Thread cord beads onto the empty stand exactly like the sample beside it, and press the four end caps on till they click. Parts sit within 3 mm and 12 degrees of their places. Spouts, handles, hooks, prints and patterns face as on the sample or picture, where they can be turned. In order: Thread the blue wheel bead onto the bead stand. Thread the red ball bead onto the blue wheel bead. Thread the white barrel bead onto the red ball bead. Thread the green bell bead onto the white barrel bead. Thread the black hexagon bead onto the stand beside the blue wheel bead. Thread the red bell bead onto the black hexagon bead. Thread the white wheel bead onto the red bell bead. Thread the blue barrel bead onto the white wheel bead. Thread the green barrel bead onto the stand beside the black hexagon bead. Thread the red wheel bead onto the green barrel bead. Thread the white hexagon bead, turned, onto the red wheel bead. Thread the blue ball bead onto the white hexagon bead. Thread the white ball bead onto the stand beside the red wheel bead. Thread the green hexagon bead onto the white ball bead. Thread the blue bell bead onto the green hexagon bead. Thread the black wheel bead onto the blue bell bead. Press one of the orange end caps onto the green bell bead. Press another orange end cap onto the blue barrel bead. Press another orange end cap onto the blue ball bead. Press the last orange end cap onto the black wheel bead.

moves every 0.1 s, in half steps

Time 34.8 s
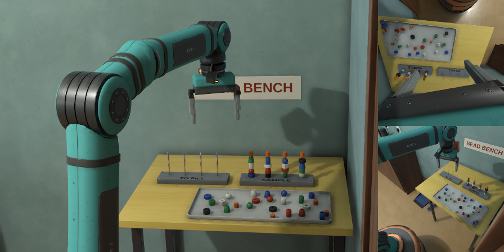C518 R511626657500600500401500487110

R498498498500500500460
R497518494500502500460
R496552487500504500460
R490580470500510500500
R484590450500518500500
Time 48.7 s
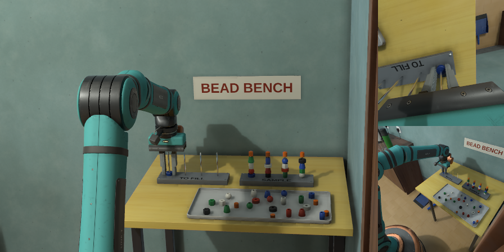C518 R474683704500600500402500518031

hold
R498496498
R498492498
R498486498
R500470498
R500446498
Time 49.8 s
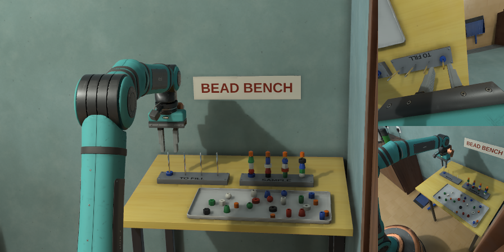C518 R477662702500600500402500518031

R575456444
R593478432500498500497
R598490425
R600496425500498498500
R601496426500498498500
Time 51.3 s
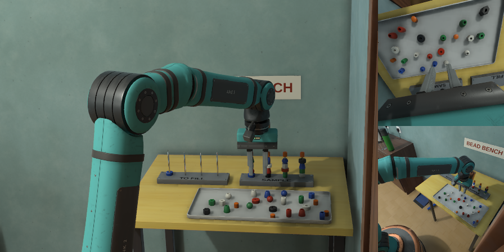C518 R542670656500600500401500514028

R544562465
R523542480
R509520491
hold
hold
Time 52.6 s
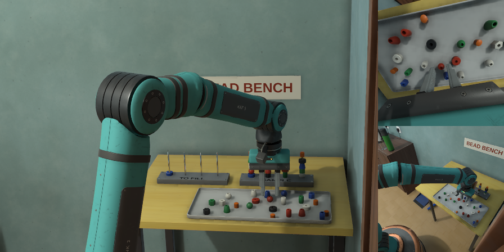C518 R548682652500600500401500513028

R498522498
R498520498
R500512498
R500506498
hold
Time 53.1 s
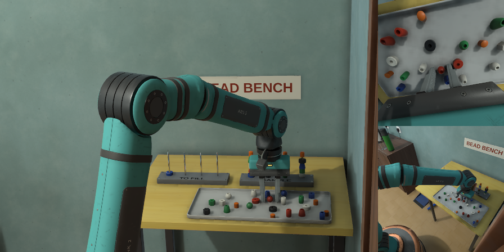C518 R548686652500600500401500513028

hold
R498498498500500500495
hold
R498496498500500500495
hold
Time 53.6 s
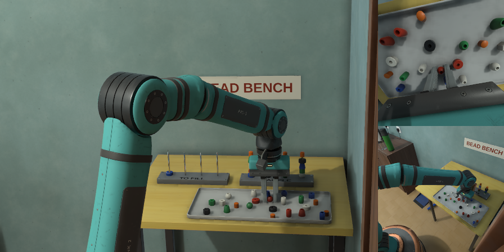C518 R548686652500600500401500513018

R500496498500500500495
hold
R500498498500500500495
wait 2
R498490498
R496480501
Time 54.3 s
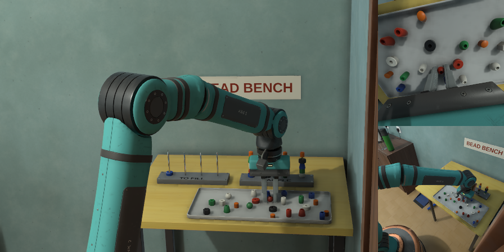C518 R548686652500600500401500513017

R489458506
R476436513
R455420528
R437414543
R424420553
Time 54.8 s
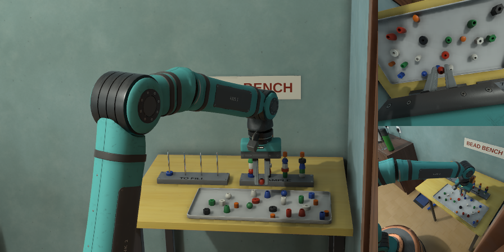C518 R541672657500600500401500513017

R417426558
R409444561
R404462563
R400480568
R398492570
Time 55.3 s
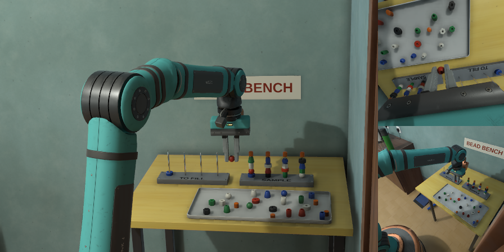C518 R522661670501600500401501513017

R396496570
R396498570
R396498568
R398498570
R398496570
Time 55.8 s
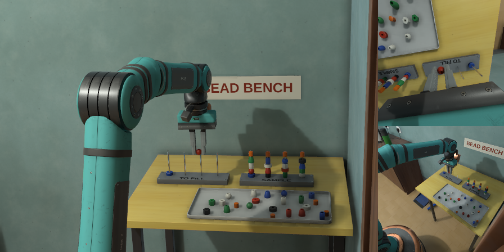C518 R496661688501600500401501513017

R398498568
R406498563
R417496556
R441498538
R465496523
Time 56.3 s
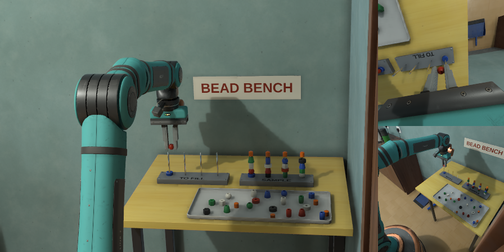C518 R477661702500600499401500513017

R485496508
hold
R498498498
hold
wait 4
R498504498
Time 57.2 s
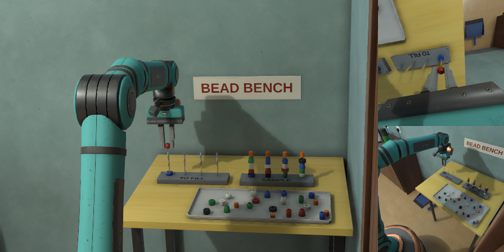C518 R475661704500600500401500513017

R498510500
R498516500
R498520498
R499524496
R500530498
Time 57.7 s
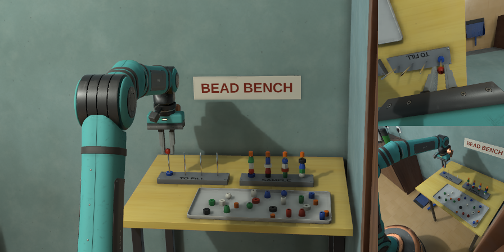C518 R475666704500600500401500513017

R500542498
R498554498
R498556498
R498550498
R498536498
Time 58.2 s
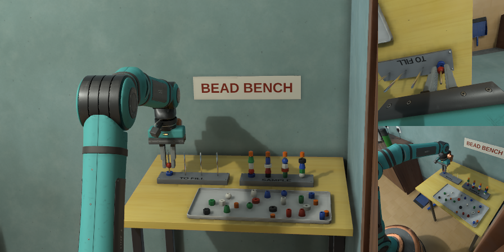C518 R474678704500600500401500513017

R498524498
hold
R500504498
hold
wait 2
R498498498500502500510
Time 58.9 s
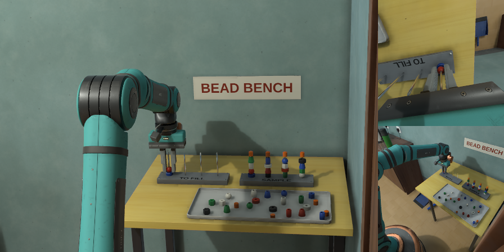C518 R475681704500600500401500513017

hold
hold
hold
R500494498
R500490498
R500480498
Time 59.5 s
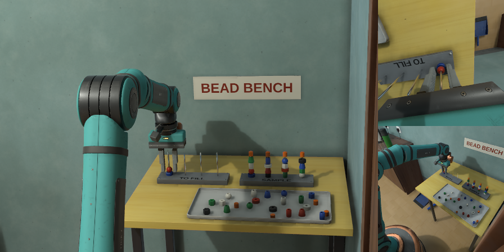C518 R475680704500600500401500514027

R498460498
R498436498
R499416496
R503408493502500500500
R518420485
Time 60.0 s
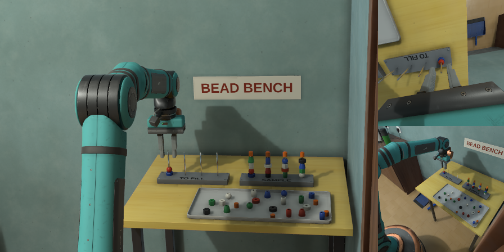C518 R475669704500600500401500514027

R534440473
R560466455
R582484440500502500496
R595494430
R600498427
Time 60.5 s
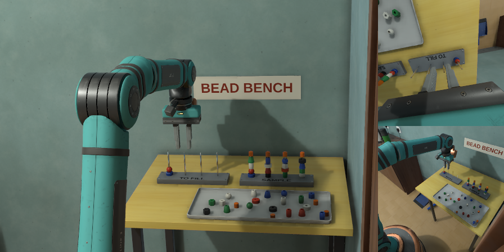C518 R487659695500600501401500515023

R600498426
R600498426
R600498426500502498500
R598496426
R600496426
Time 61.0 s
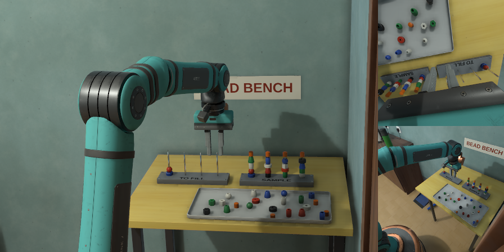C518 R513659677500600501401500516023

R600498427498502500500
R600500427
R599502427500502498500
R597514427500502498500
R594530431
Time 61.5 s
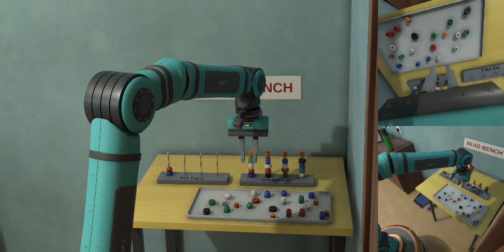C518 R537660660500600501401499517023

R588552436
R579568441
R568572449500502498500
R553570458
R532552474
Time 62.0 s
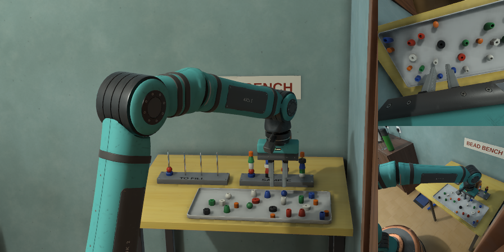C518 R554675648500600500402499518023

R515532485
R503510495
hold
hold
R498504500
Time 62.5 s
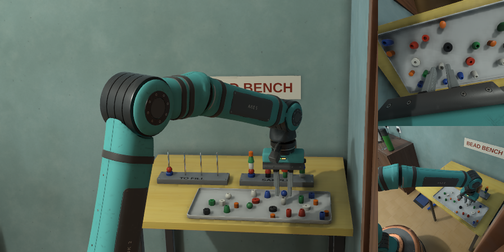C518 R557680646500600500402500518023

R498510500
R498518500
R498522498
R500522498
R500518498
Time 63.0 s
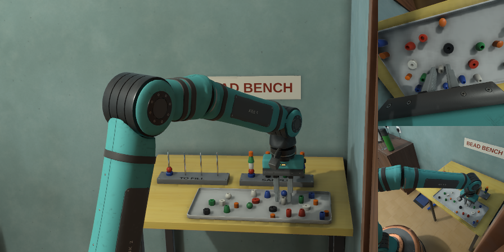C518 R557685646500600500402500518023

R500512498
R498506498
R498502498
hold
R500498498500500500495
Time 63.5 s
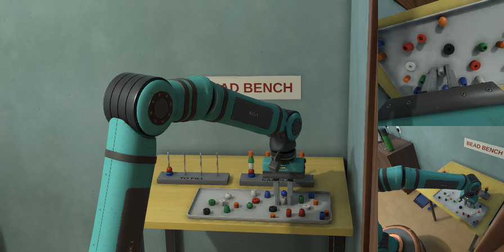C518 R557686646500600500402500518023

hold
R500498498500500500495
hold
R498496498502500500496
hold
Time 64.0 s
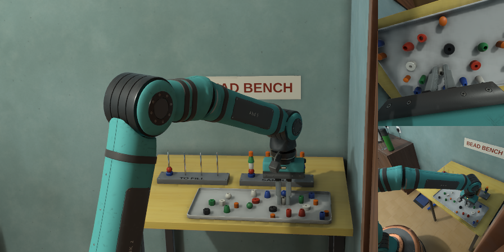C518 R557686646500600500402500518014

R498496498500500500496
hold
hold
R500498498500500500505
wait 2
R498490498
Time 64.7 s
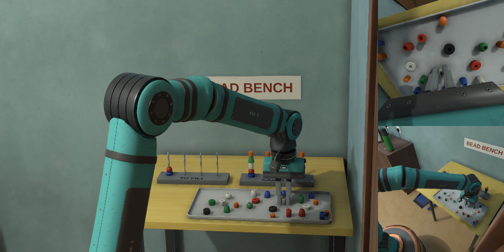C518 R557686646500600500402500518013

R496482499
R489458504
R476436513
R457418529
R438414540
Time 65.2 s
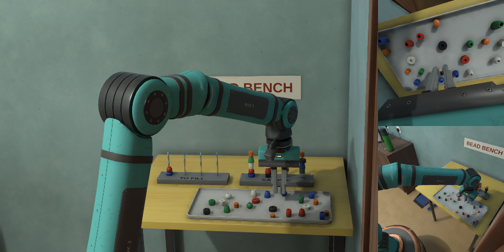C518 R553676649500600500402500518013

R426418550
R417428554
R409444560
R404462563
R401478567
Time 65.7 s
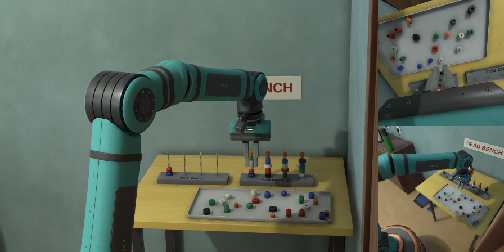C518 R534662662500600500402500518013

R397490568
R397496568
R397498568
R399498568
R397498568
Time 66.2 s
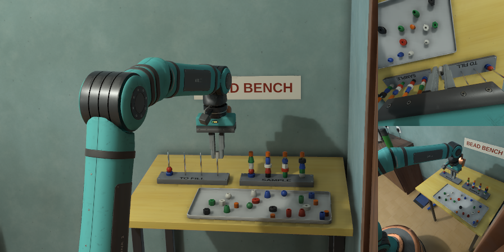C518 R510661678500600500402500518013

R397498568
R397496570
R399496568
R399498568
R406498562
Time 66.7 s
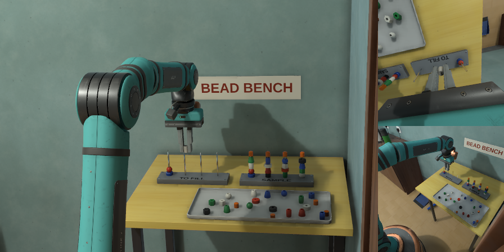C518 R487661695500600500402500518013

R417498554
R442498537
R465496521
R485496507
hold
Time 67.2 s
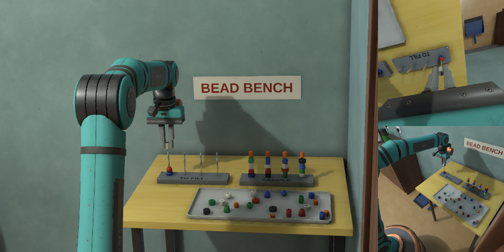C518 R474661703500600500402500518013

hold
hold
R500502500
R500508502
R500514502
R498518500
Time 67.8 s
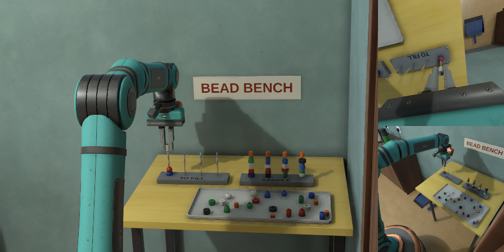C518 R474663704500600500402500518013

R498518498
R498522498
R498532498
R500540498
R498542498
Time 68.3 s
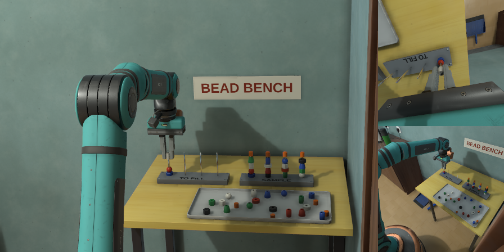C518 R474671704500600500402500518013

R500538498
R498528498
R498520498
hold
hold
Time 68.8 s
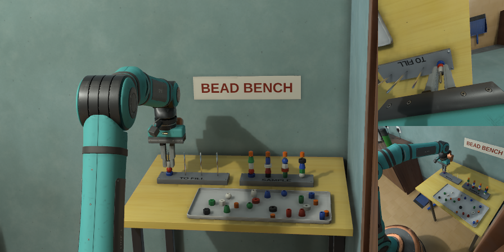C518 R474677704500600500402500518013

R500498498
hold
hold
hold
R498498498500498500511
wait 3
R500492498
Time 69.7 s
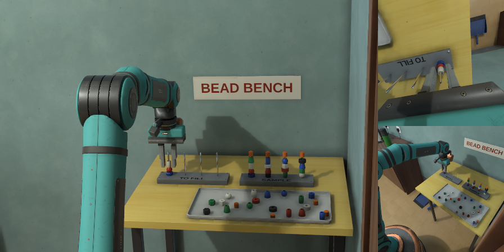C518 R474677704500600500402500518024

R500486498
R500468498
R498444498
R501428494
R505428485
